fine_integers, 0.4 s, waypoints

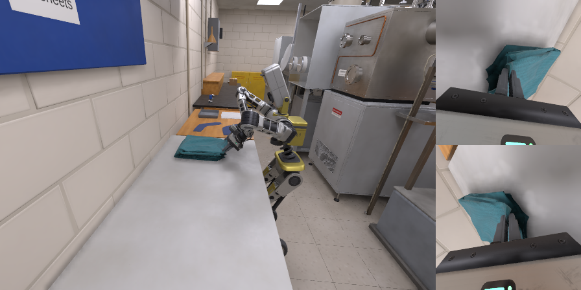R 392 -103 921, 70 2 -72, -72 3 -70, 5. L 406 98 920, 70 -8 -71, 71 -3 70, 5. Base. Camera 414 1322 1501, 3 -91 -41, -100 -5 4
39186,-10288,92055,-17395,17774,-6804,489,40616,9802,92049,18003,16894,6524,531,0,0,0

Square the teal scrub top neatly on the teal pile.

39052,-10266,91809,-17389,17781,-6810,0,40435,9789,91787,18034,16934,6463,704,-13,-7,-3
